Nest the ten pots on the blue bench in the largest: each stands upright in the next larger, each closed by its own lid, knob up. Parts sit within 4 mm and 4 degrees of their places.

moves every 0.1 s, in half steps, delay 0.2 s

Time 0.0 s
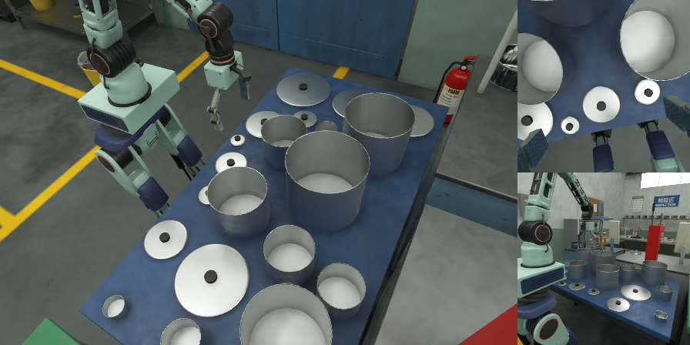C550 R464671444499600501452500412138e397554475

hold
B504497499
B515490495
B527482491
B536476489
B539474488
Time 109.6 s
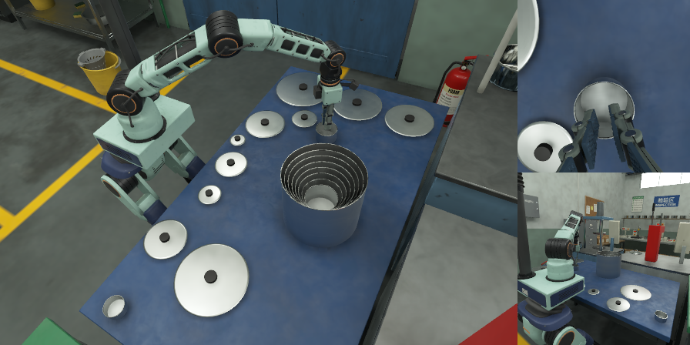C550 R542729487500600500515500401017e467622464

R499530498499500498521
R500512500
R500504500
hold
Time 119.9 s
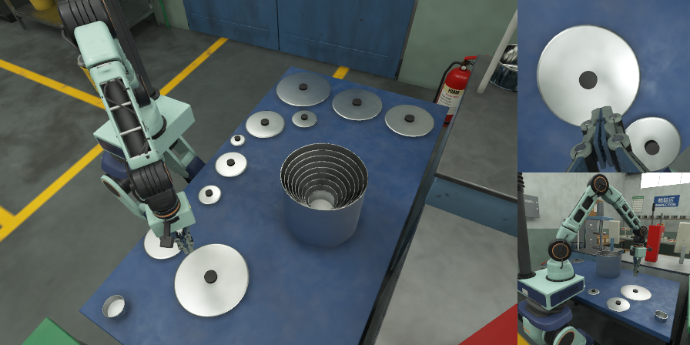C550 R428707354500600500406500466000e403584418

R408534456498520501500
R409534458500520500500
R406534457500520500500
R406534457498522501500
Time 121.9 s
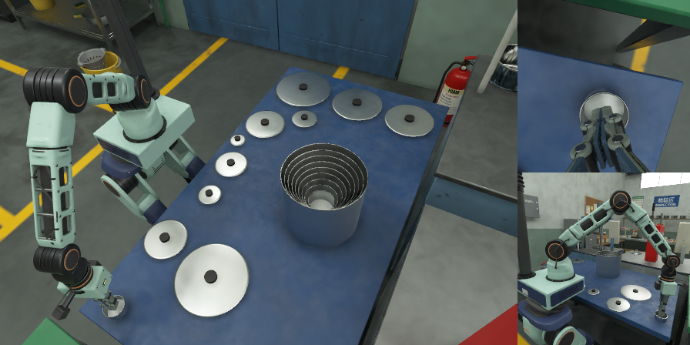C550 R376737331500600500400500507000e386605392

hold
hold
R500498500
hold
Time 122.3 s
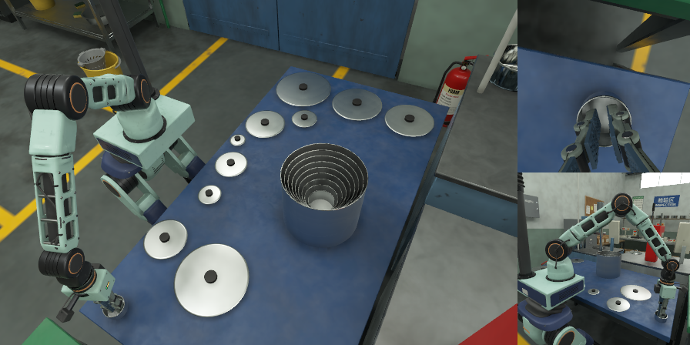C550 R376739331500600500400500507023e386606391

hold
hold
R500484500
R500470500e495484512
R500468500e494484513
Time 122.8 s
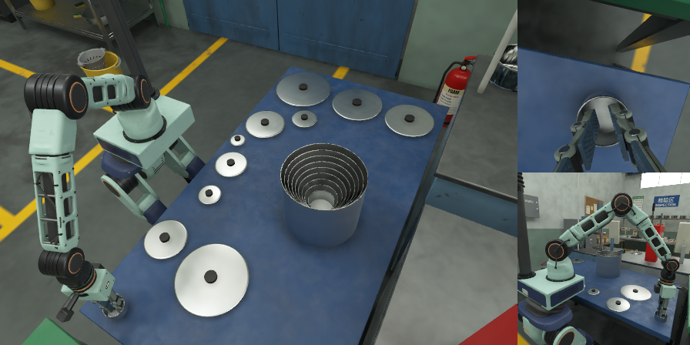C550 R376738331500600500400500507022e386606392

R500476500
R502486499
hold
R500500500
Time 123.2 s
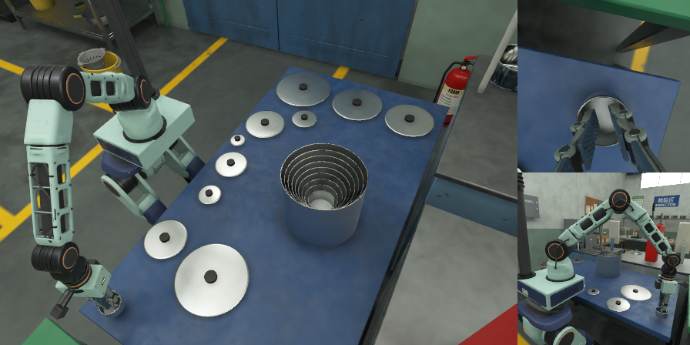C550 R376733331500600500400500507022e385603394

hold
R504498502
R522490510500496500500
R544480521500490500500
R569468532500484500500
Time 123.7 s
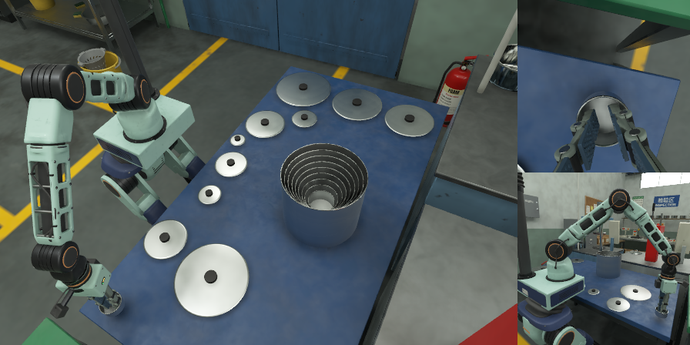C550 R377732331500600500400500507022e386603395

R585460539501480502500
R591458542501478502500
R594460543502478499500
R594458543502480499500
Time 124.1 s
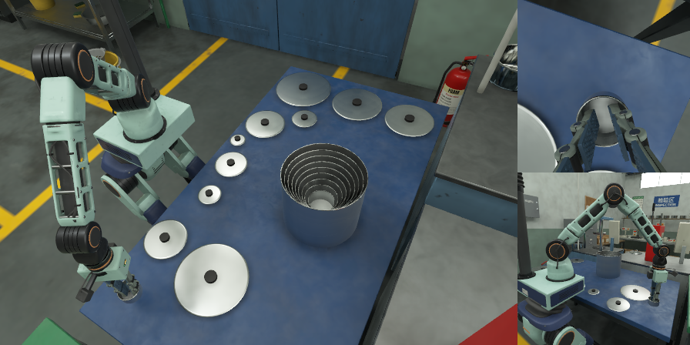C550 R395724340499600500400499492022e394594404

R591458542502480499500
R591458542502478499500
R591458542502478499500
R594458543502478499500
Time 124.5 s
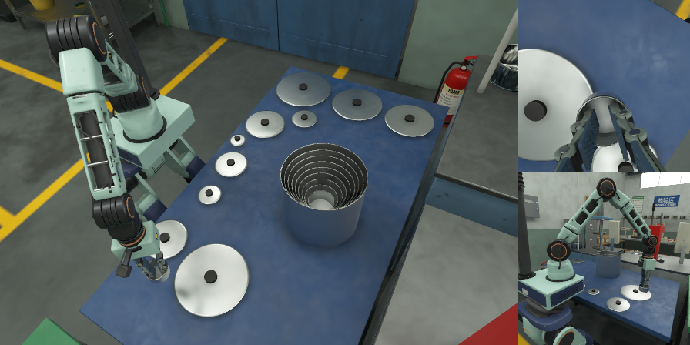C550 R413716348499600500402499478022e399588411

R594458543500480500500
R594458543500480500500
R591460542502478499500
R590460540502478499500
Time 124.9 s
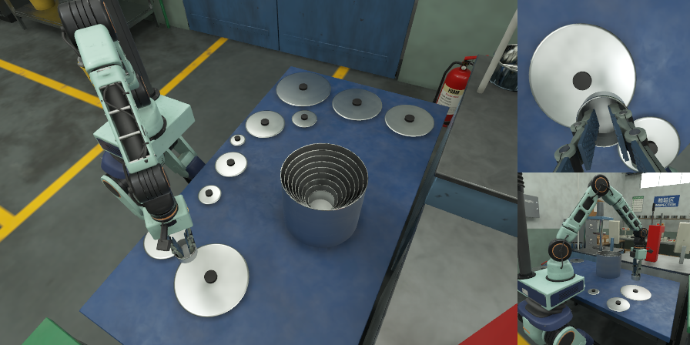C550 R436705359499600500408499460022e406583422

R593458541502478499500
R592458544502480499500
R591458542502480499500
R591458542500478500500
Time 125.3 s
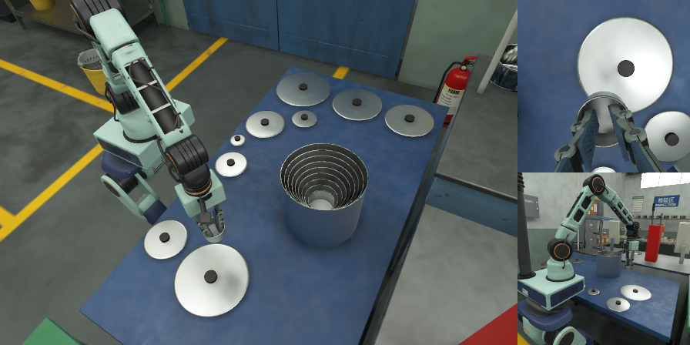C550 R456696368500600500416500446022e410582427

R592460544500478500500
R592460544500480500500
R592460544502480499500
R592464544502478499500
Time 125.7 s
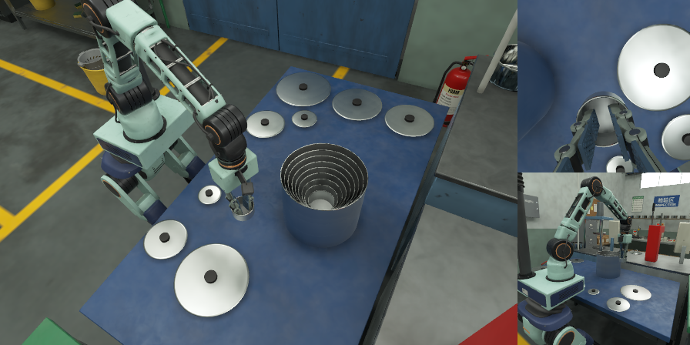C550 R473688376499600500425499434022e415582430

R594472543500478500500
R598480545500478500500
R598488545501476497500
R598492545501476497500
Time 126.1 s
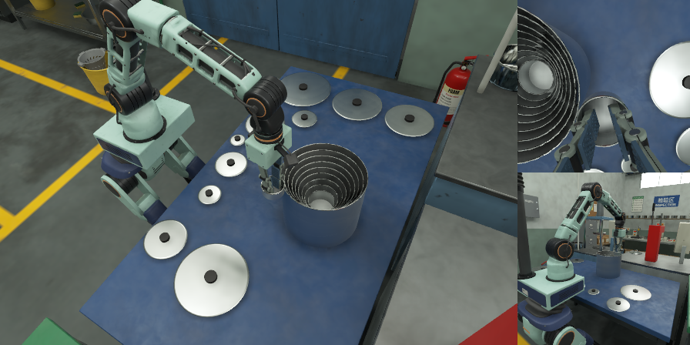C550 R494681385499600500436499423022e423585431

R598494545500478500500
R596502546500478500500
R586510541499480498500
R559520526499486498500
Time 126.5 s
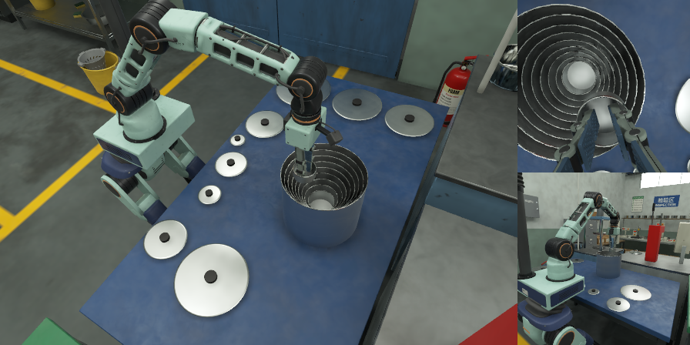C550 R515679395498600501451500413022e436593430

R531526514
R512520505501498497500
hold
hold
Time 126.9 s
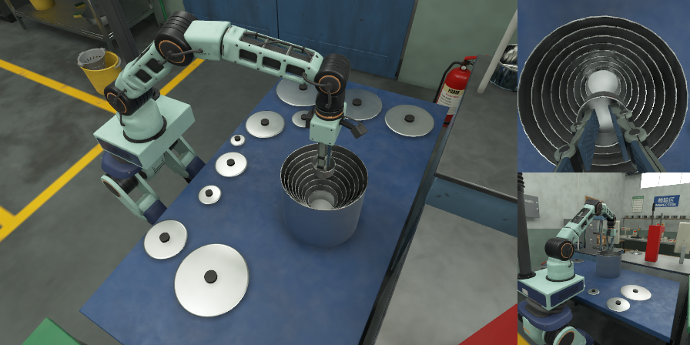C550 R527684401499600500459500409022e446602431

hold
hold
R500522500e499506491
R500548500e502510487
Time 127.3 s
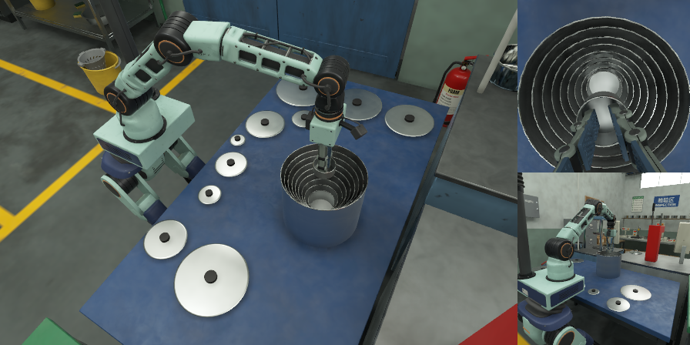C550 R527684401499600501459500409022e446602431

R499566498
R500570500
R500572500
R500572500
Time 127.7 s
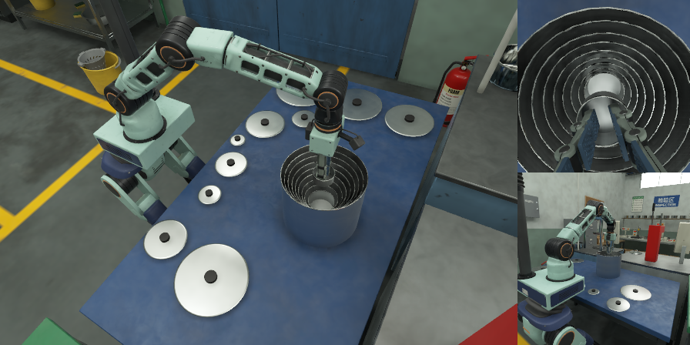C550 R526697401499600501459500409022e447605428

R500574500
R499574498
R499572498
R500570500
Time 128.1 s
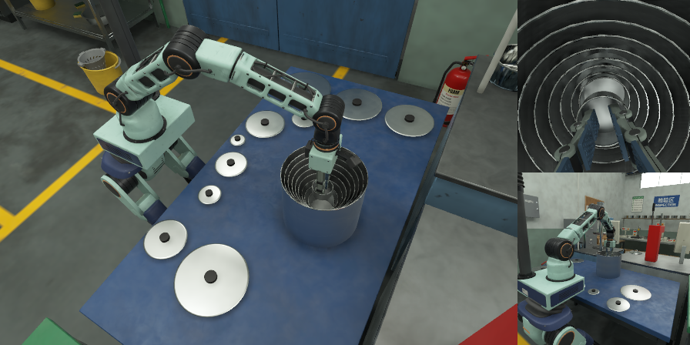C550 R526713400499600501459500409022e450610426

R501568502
R500558500
R500540500
R498524501
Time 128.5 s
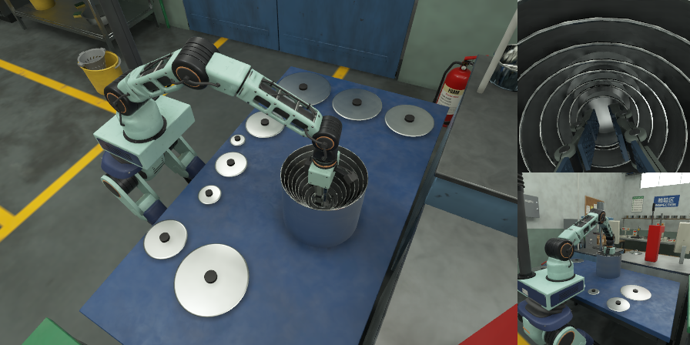C550 R526728400499600501459500409022e454616425

R500512500
R500504500
hold
hold
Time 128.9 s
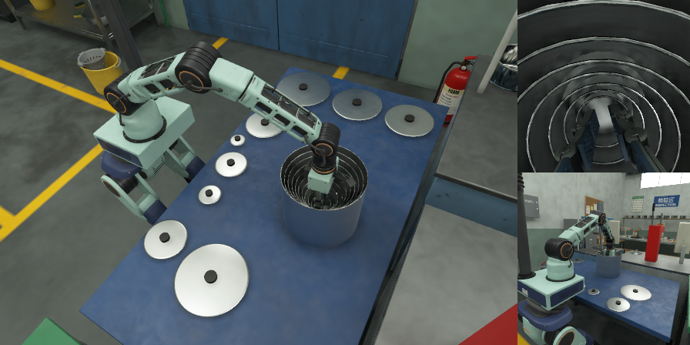C550 R526730400500600501459500409022e454618424

R500504500500500500490
R500504500500500500490
R498502501500500500490
R500498500500500500487
R500498500
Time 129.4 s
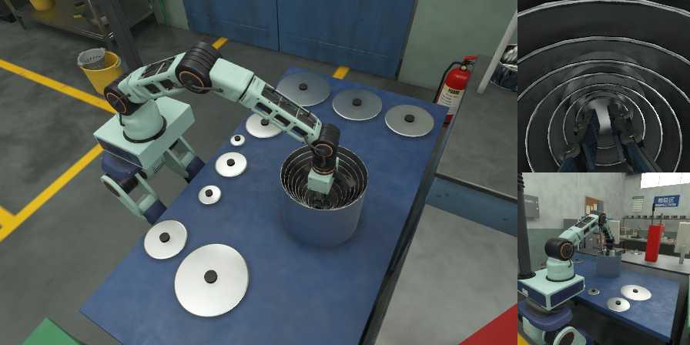C550 R526731400500600501459500409014e454618425

hold
R500500500
hold
hold
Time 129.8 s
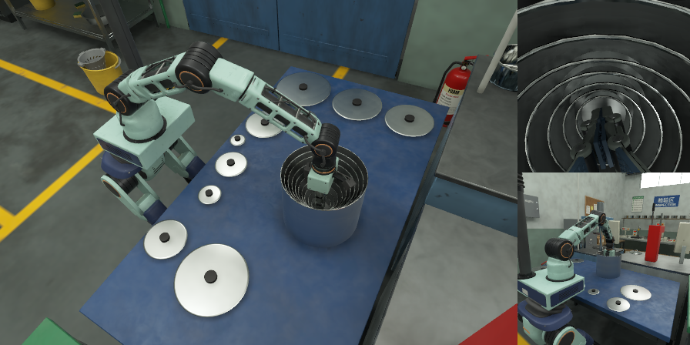C550 R526731401500600500459500409000e454618425

hold
R500474500
R500446500
R500416500
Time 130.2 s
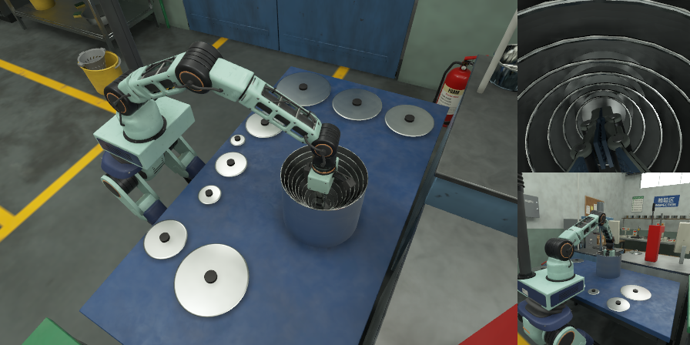C550 R526731400500600501459500409000e454618425

R500402500
R500392500
R500394500
R500392500
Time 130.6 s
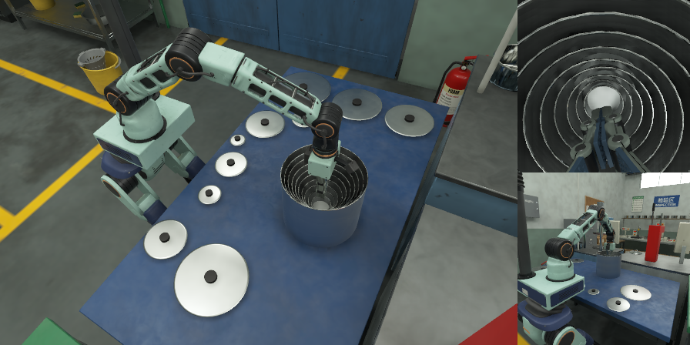C550 R526712400500600500459500409000e450610427

R498396504500498500540
R488408519501496502540
R474426536501492502540
R455460558501486502535
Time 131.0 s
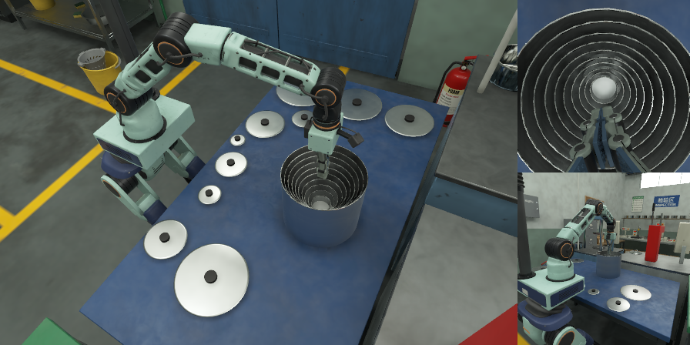C550 R525686402500600500460501408008e444600431

R442490575501480502500
R435506584500478504500
R433508585500480504500
R436512585502480503500
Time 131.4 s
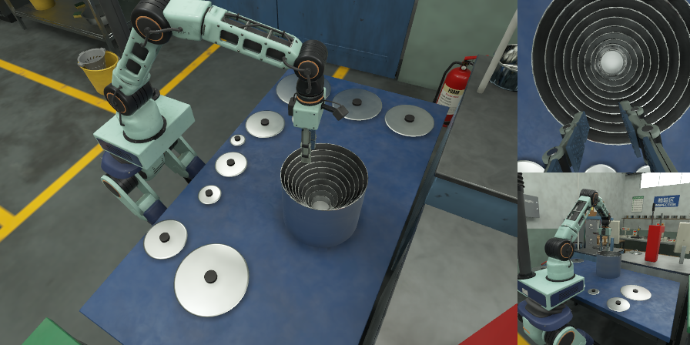C550 R513682417499600500473500404043e433588438

R436518585502480503500e453466527
R439532582502480503500
R442542575501480502500
R443550574501480502500
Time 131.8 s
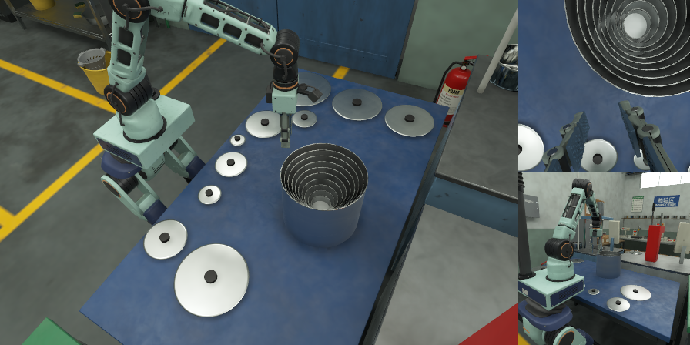C550 R501685433498600500486500401043e424581444

R443554574502482503500
R444556571502482503500
R443556574501482502500
R443554574499484503500
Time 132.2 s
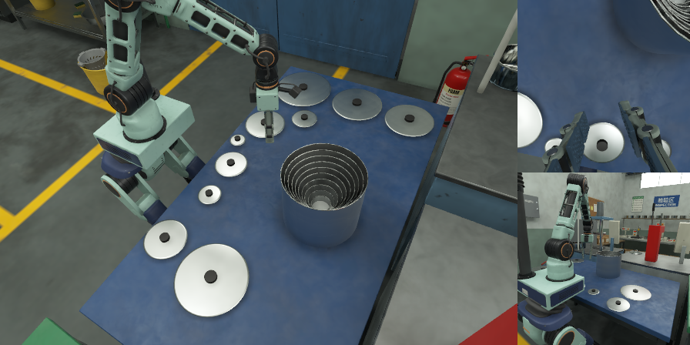C550 R487698452496600500502500400043e418577451

R443554574499482503500
R443554574501482502500
R443554574501482502500
R443556574501482502500
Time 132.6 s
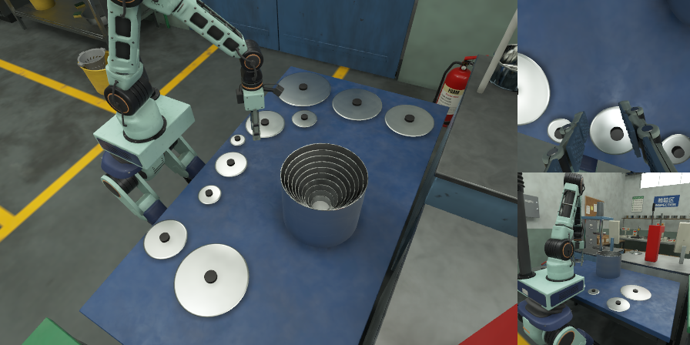C550 R476709466495600499514499401043e418577454

R445554573501482502500
R446552570502482503500
R451548563501484502500
R461538548501488502500
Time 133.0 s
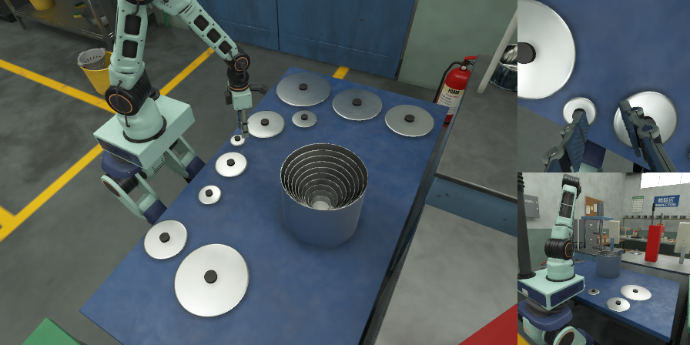C550 R463721481494600498528499404043e423578459

R473524534501492502500
R488512516
hold
R500500500
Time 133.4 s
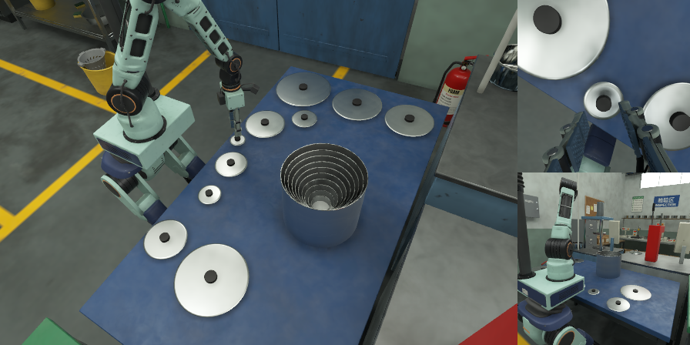C550 R456728491493600497535500406043e429581466

hold
R500502500
R500512496503500494500
R499522494505502488500
R498532497503502489500
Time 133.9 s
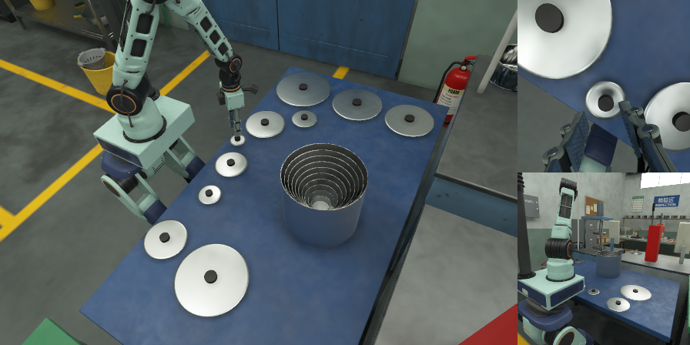C550 R456728491494600498535500406043e429581466

R499536498501500495500
R502532499
R501522497
R500510500
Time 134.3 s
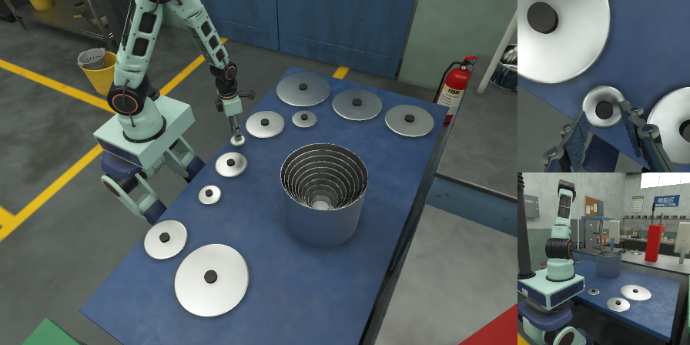C550 R456735490500600500534500406043e433584470

hold
hold
R500500500500500500470
hold
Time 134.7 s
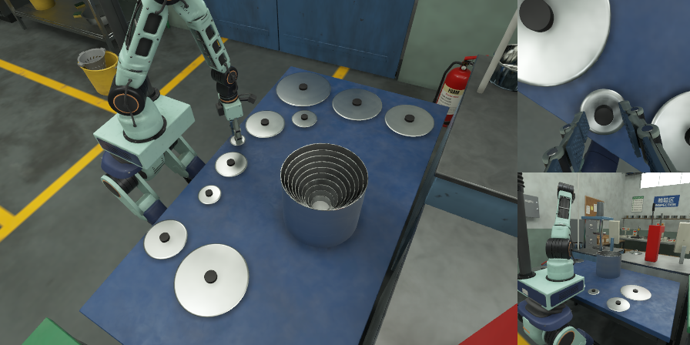C550 R456738490500600500534500406043e434585471

hold
hold
hold
hold
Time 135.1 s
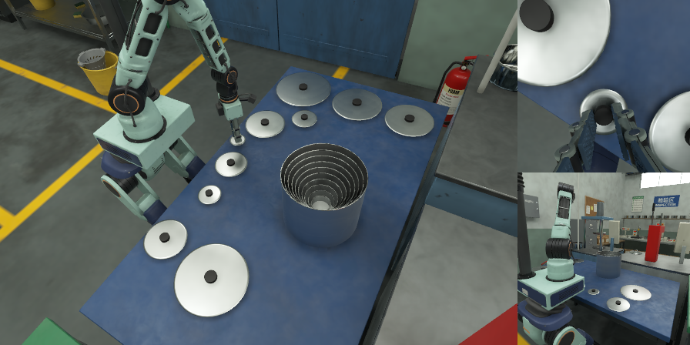C550 R456738490500600500534500406022e435585471

hold
hold
R500484500
R500470500
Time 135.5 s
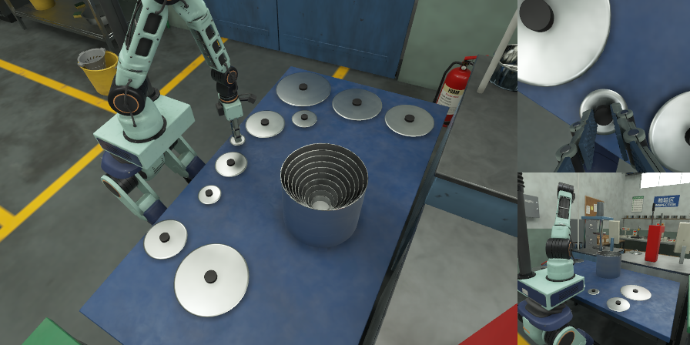C550 R456738490500600500534500406022e435585471

R500468500
R500476500
R500488500
hold
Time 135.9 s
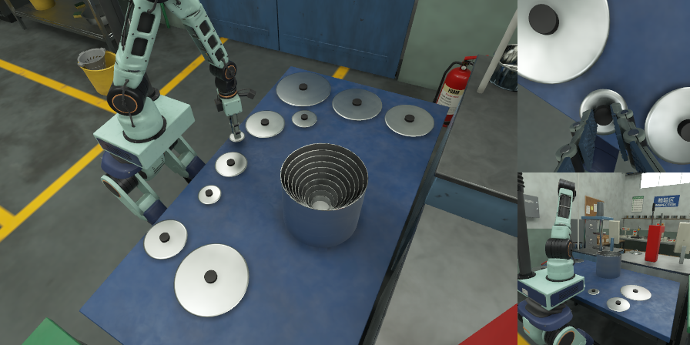C550 R456731490500600500535500406022e429581467

R500500500
hold
R501496497
R513484483500504500500
R528468465500510500500
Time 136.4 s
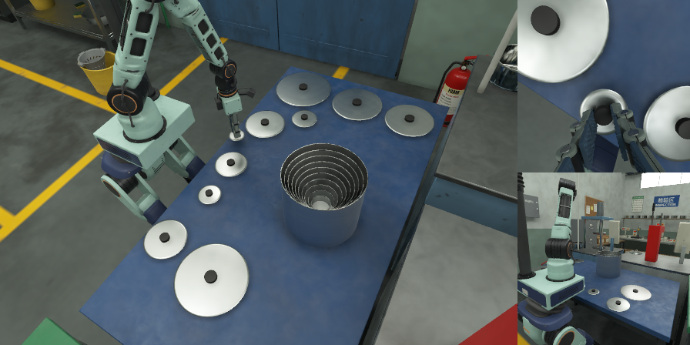C550 R456731490500600500534500406022e429581467

R542452446500514500500
R552440433500516500500
R556436429500518500500
R557436426500518500500
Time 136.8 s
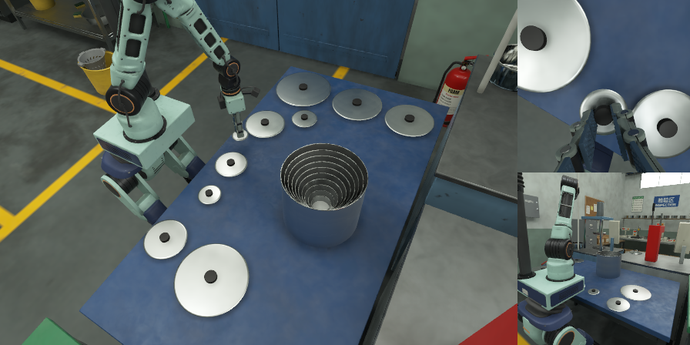C550 R463723481500600500527500404022e421577459

R558438428498518501500
R558436428497518499500
R556436429497518499500
R555436427500518500500
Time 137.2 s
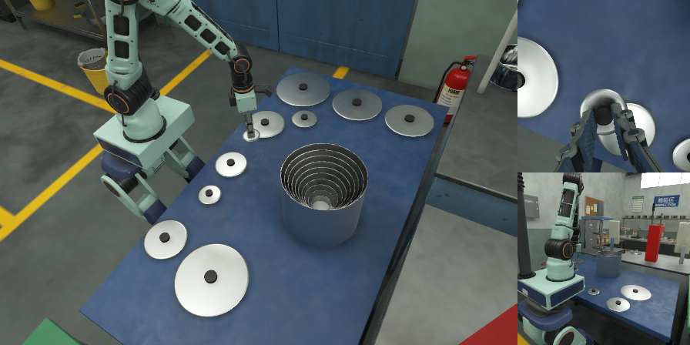C550 R474710467500600501515501401022e416576455

R556438429500516500500
R556438429498518501500
R556438429497518499500
R557440426499518498500
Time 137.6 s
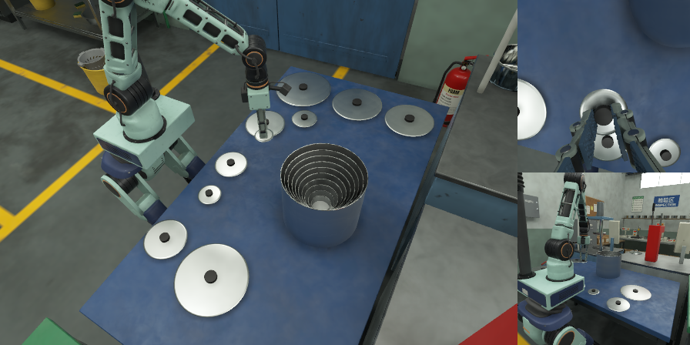C550 R487694450500600501501501400022e415576451

R558448425500518500500
R561456421498520501500
R563472417497520499500e545532458
R568484414499520498500
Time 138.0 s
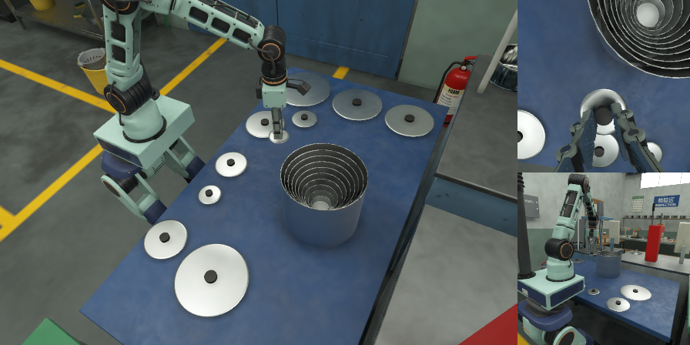C550 R500682434499600501487501401022e422580445

R567492413499522498500
R567494415499522498500
R566500418499520498500
R560510424499518498500
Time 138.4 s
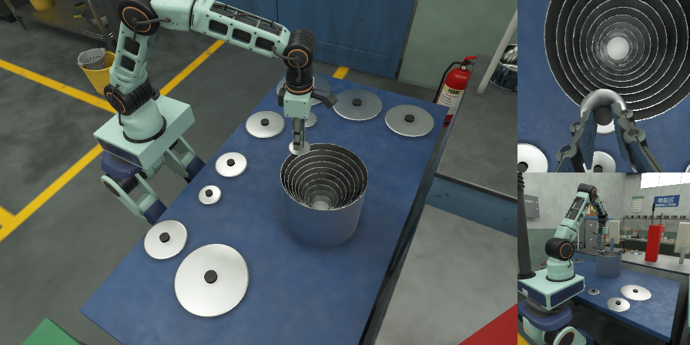C550 R515678415499600501470500404022e434590435

R542522446497514499500
R523526473496508498500
R510518490
hold
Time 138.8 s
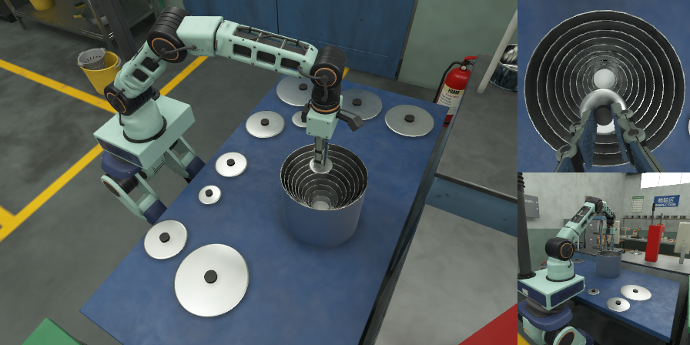C550 R525680402499600501460500408022e444600430

hold
hold
hold
hold
R501524502500500500508
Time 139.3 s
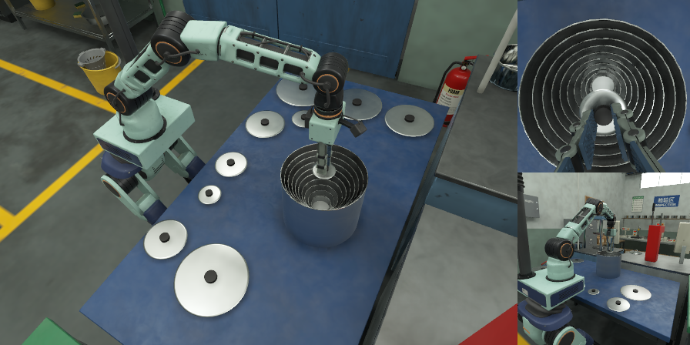C550 R526682400500600499459499409022e444601429

R501550502
R500572500
R500580500502500499500
R500586500
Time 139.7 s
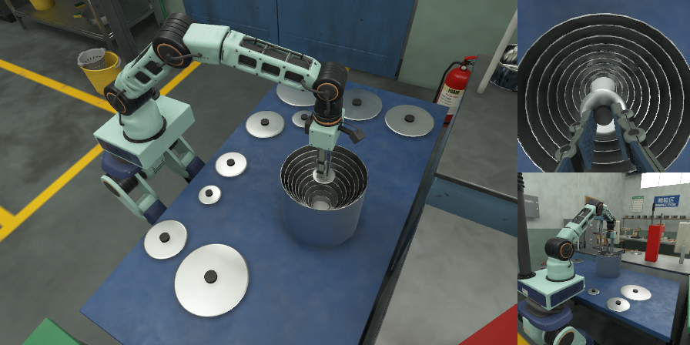C550 R527690400500600499459499409022e445602429

R500586500
R500584500500500500500
R500578500
R500562500500500500500
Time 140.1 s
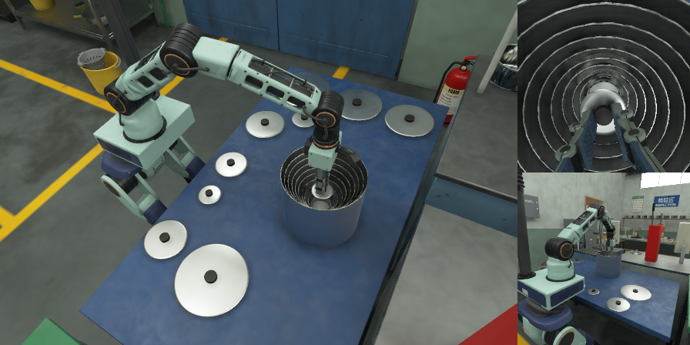C550 R526708401500600500459500409022e448607427

R500544500
R500522500
hold
hold
